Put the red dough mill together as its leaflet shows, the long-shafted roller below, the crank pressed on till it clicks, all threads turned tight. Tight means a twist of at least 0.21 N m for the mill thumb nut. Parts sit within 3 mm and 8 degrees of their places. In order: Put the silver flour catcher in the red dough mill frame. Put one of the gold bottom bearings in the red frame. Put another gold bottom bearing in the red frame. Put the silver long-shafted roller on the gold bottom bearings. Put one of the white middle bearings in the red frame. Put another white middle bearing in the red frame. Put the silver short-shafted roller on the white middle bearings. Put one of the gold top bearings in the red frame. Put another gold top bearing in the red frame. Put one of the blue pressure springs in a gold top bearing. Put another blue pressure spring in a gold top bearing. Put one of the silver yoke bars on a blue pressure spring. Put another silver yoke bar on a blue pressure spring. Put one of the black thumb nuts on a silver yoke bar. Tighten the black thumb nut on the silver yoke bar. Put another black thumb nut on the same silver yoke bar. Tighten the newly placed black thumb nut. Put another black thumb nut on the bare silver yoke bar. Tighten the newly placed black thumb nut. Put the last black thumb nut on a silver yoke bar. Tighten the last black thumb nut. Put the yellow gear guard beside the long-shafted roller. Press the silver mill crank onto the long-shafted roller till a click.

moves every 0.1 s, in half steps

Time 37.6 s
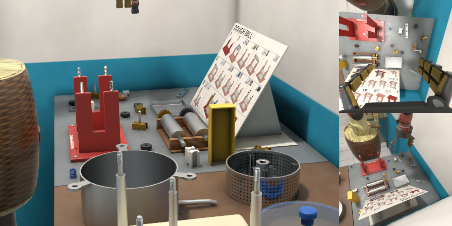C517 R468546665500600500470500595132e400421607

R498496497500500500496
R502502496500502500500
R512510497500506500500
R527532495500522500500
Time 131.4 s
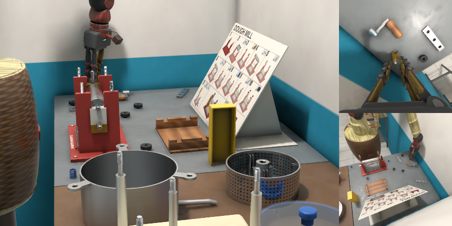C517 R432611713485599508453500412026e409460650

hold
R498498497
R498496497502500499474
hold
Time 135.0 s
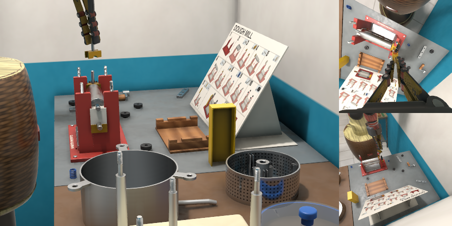C517 R446558622514598510442500582007e369418581

R518486389497554499500
R518490389496550500500
R520494388496544500500
R518500389497536499500
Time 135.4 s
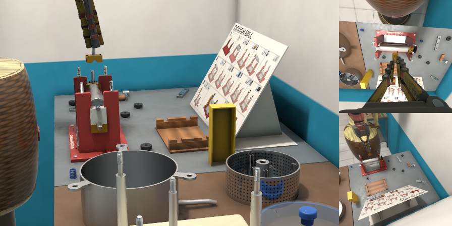C517 R450556599517598505473500596007e363418580

R516508390497522499500
R514518399497510499500
R512536426
R508548455
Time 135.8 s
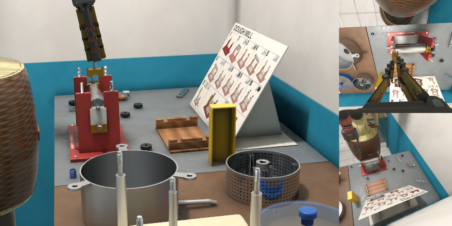C517 R453562581517598503480500598007e368419582

R502542480
R499526494
R496510498
hold
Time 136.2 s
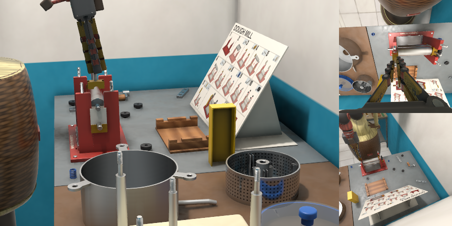C517 R453568580517598502480501598007e374420581

hold
hold
hold
hold
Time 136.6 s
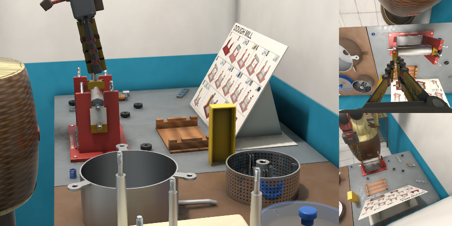C517 R453568580517598502480501598007e374420581

hold
R500498500
hold
hold
hold
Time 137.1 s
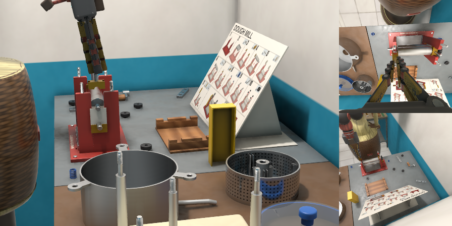C517 R454568580517598502480501598007e375420581

R499502498
R498508497502500499500
R500510496
R499510498
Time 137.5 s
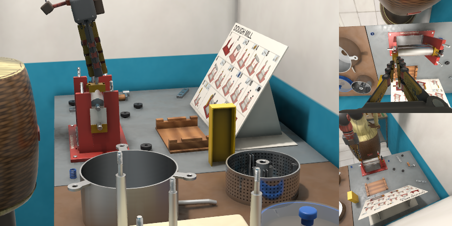C517 R454570579518598503480500598007e376420581

R497508499
R497506499
R499502498
hold
